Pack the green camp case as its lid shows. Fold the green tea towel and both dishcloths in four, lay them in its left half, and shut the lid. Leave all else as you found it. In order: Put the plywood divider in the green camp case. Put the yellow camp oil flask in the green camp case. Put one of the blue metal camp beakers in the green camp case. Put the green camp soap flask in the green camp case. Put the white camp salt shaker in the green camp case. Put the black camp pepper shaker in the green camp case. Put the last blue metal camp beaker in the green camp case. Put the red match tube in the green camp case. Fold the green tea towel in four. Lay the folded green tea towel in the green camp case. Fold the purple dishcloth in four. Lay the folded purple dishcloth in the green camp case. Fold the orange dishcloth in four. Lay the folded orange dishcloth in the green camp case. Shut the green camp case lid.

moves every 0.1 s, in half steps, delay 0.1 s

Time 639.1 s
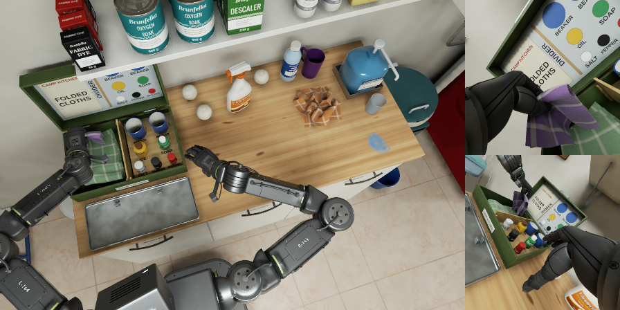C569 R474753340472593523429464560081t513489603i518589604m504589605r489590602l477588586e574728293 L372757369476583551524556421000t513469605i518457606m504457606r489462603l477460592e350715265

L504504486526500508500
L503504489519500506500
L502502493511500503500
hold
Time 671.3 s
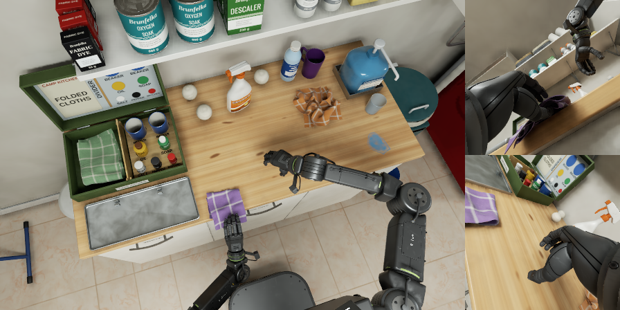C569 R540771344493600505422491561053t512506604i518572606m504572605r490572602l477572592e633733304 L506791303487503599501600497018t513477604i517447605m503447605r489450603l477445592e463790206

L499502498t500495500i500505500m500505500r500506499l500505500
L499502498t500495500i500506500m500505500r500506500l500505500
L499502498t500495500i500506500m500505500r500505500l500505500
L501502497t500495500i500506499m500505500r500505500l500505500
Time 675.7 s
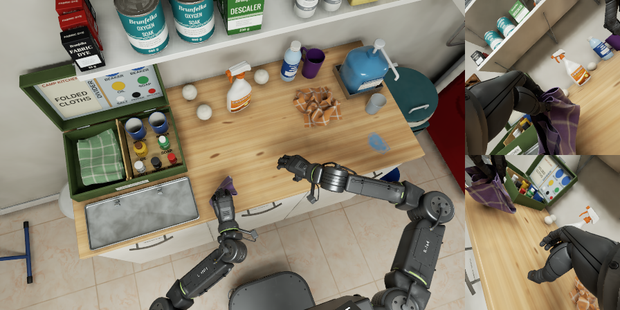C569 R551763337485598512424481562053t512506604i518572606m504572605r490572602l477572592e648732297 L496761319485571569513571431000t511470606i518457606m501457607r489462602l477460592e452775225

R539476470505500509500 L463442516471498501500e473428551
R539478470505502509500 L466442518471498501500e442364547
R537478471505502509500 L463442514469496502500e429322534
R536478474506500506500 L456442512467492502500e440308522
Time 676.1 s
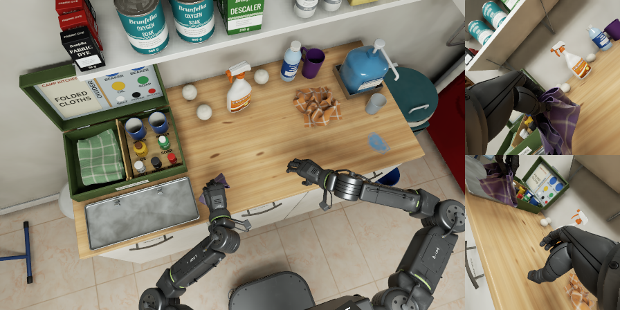C569 R558759332480597516425474561053t512506604i518572606m504572605r490572602l477572592e657731291 L489752322484581556513558420000t511470606i518457606m501457607r489462602l477460592e447762234

R534480476506500506500 L453442511465492503500e467332515
R532480477506500506500 L458440512468492504500e485356513
R531482479504500507500 L464442512470494504500e499384511
R527484481504500505500 L470448510473494502500e505408509
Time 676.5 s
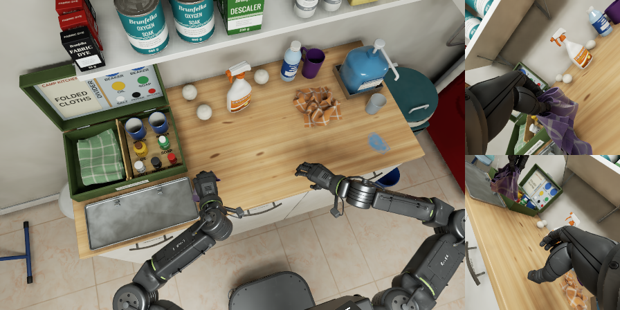C569 R564755328476595520427469561053t512506604i518572606m504572605r490572602l477572592e664729284 L482742325480590538516541410000t511470606i518457606m501457607r489462602l477460592e439731237

R523486486504500505500 L477458507480496502500e509428508
R515490489 L482470504486498502500e508450504
L490482501492498501500e505472503
hold
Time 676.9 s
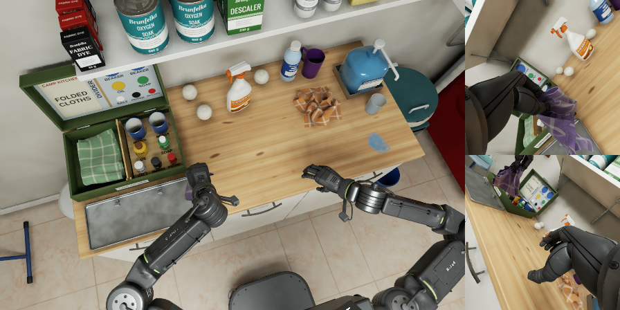C569 R568753326473594523428465560053t512506604i518572606m504572605r490572602l477572592e668728279 L477735326478594525518529406000t511470606i518457606m501457607r489462602l477460592e440717239

hold
hold
hold
hold
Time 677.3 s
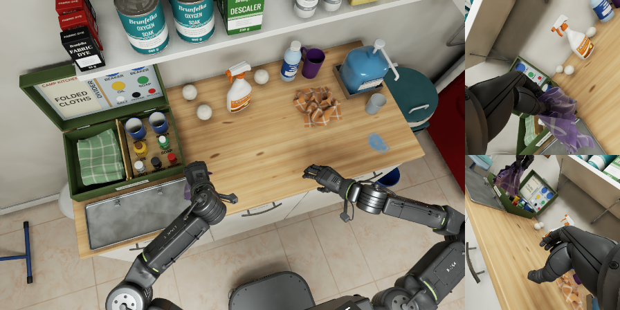C569 R569753325473594523428465560053t512506604i518572606m504572605r490572602l477572592e669728278 L476734326478595523519527406000t511470606i518457606m501457607r489462602l477460592e440716239

hold
hold
hold
hold
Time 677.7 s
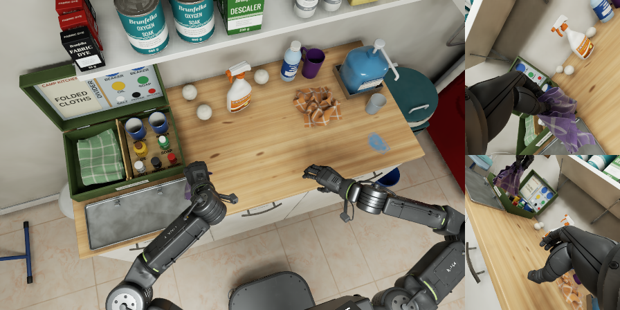C569 R569753325473594523428465560053t512506604i518572606m504572605r490572602l477572592e669728278 L476734326478595523519527406000t511470606i518457606m501457607r489462602l477460592e440716239

hold
B502504500
B506512500
B512521499
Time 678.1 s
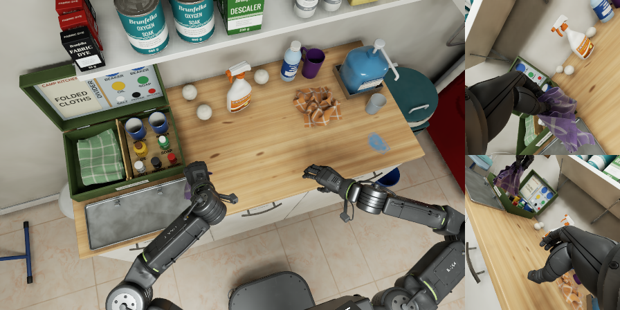C569 R568753325473594523428465560053t512506604i518572606m504572605r490572602l477572592e668728278 L476734326478595523519527406000t511470606i518457606m501457607r489462602l477460592e440716239

B517530499
B522538499
B525545499
R499498496 B528551499
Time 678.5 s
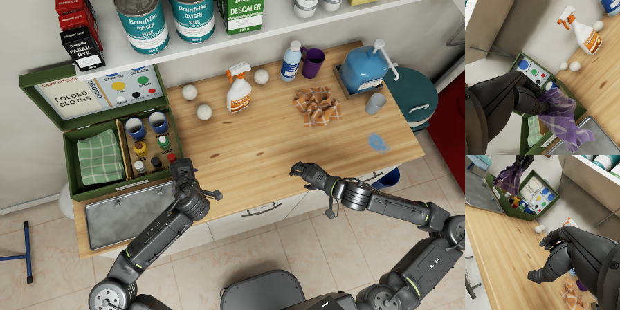C569 R555753328473594523428465560053t512506604i518572606m504572605r490572602l477572592e654728282 L463734329478595523519527406000t511470606i518457606m501457607r489462602l477460592e426716242

B531555499
B533558498
B534560498
B534561498
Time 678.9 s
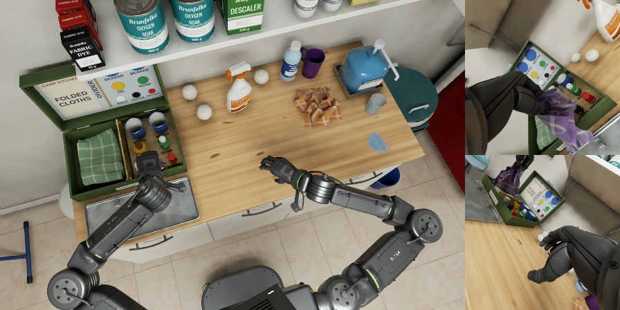C569 R530752333473594523429465560053t512506604i518572606m504572605r490572602l477572592e629728286 L438734335478595523518527406000t511470606i518457606m501457607r489462602l477460592e401716248

B533560499
B531557499
B529553499
B527548498
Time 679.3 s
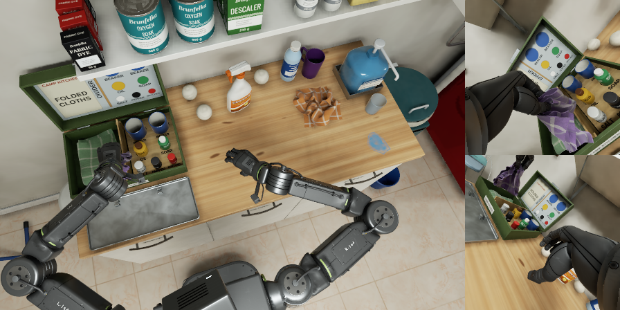C569 R502753340473594523429465561053t512506604i518572606m504572605r490572602l477572592e601728291 L409735341478595523518527406000t511470606i518457606m501457607r489462602l477460592e373716254

B524542499
B519534499
B514526499
B510517499
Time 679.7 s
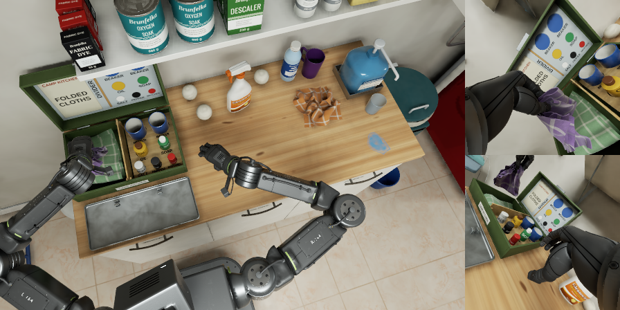C569 R481753344474594523429465561053t512506604i518572606m504572605r490572602l477572592e581728295 L389735346479595523518527405000t511470606i518457606m501457607r489462602l477460592e352716259

B505508500
hold
hold
hold
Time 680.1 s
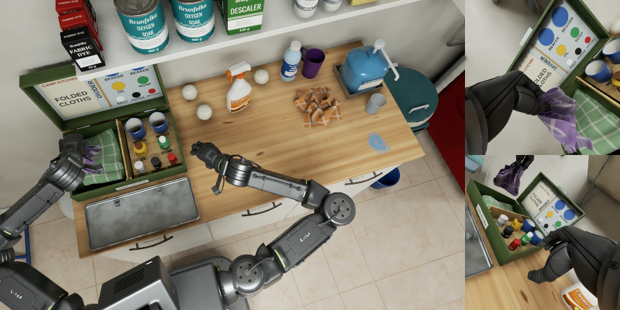C569 R477752345473594523429465561053t512506604i518572606m504572605r490572602l477572592e576728296 L384734347478595523518527405000t511470606i518457606m501457607r489462602l477460592e347716261

hold
hold
hold
hold
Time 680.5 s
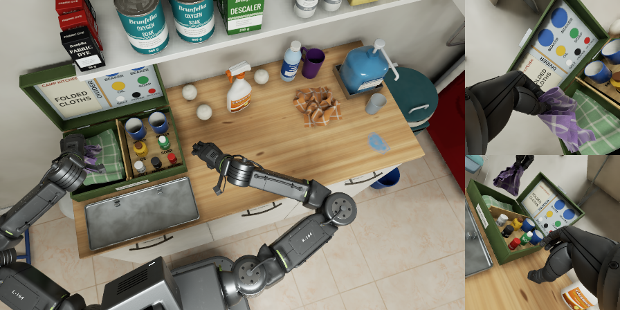C569 R477753345473594523429465561053t512506604i518572606m504572605r490572602l477572592e576728296 L385734347478595523518527405000t511470606i518457606m501457607r489462602l477460592e347716261

hold
L499510496497498499500e499496498
L495526497496496499500e502490499
L493544498491494499500e502486499
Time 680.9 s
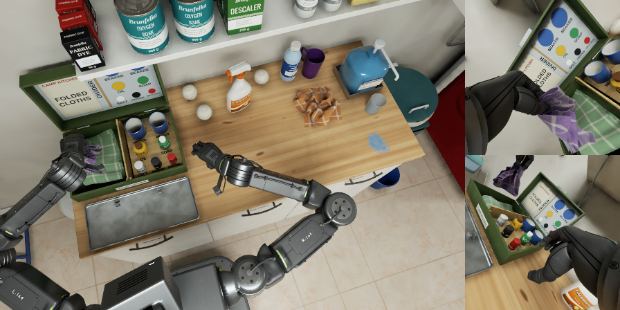C569 R477753345473594523429465561053t512506604i518572606m504572605r490572602l477572592e576728296 L385735347478595523518527405000t511470606i518457606m501457607r489462602l477460592e347716260

L492556501489494497500e503488501
L492560502487492498500e507488508
L492560502486492496500e508492510
L491554505488494496500e507490508
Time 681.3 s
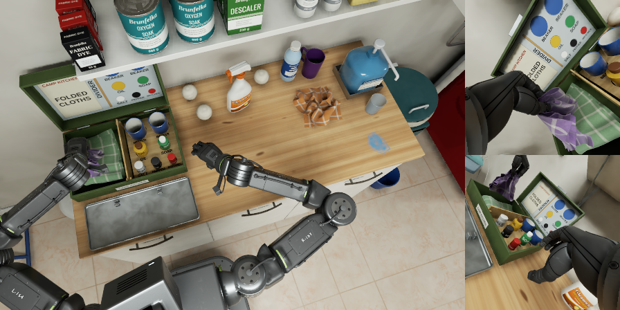C569 R477753345473594523429465561053t512506604i518572606m504572605r490572602l477572592e576728296 L384744347479596516522521405000t511470606i518457606m501457607r489462602l477460592e348713260

L492546509491496492500e507492508
L489540512491498492500e508496510
L490538516491498490500e506506511
L491536518490500489500e507512515
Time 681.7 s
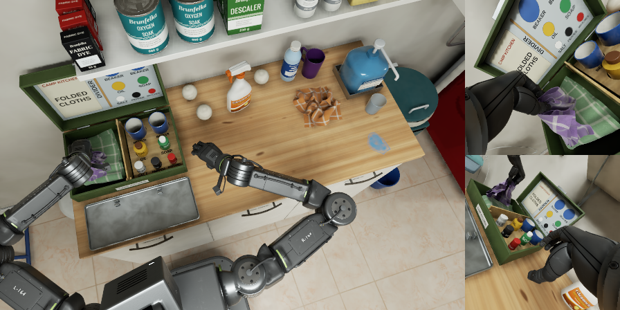C569 R477753345473594523429465561053t512506604i518572606m504572605r490572602l477572592e576728296 L382753349482598509525514404000t511470606i518457606m501457607r489462602l477460592e349712262

L492534521490500489500
L490530522490502489500
L493528523490502489500
L493526523490502489500
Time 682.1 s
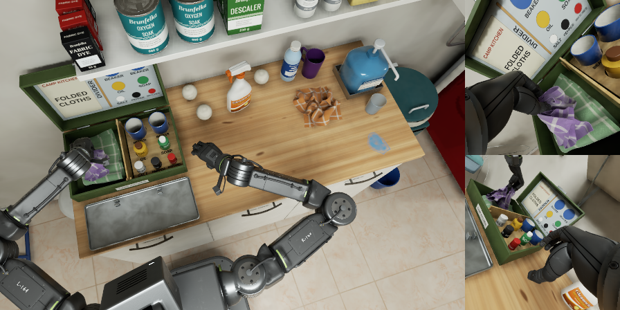C569 R477753345473594523429465561053t512506604i518572606m504572605r490572602l477572592e576728296 L381759353489599503526505404000t511469606i518457606m501457607r489462602l477460592e350714265

L493526523490502489500
L491526524490502489500
L493526523490502489500
L491524524490502489500
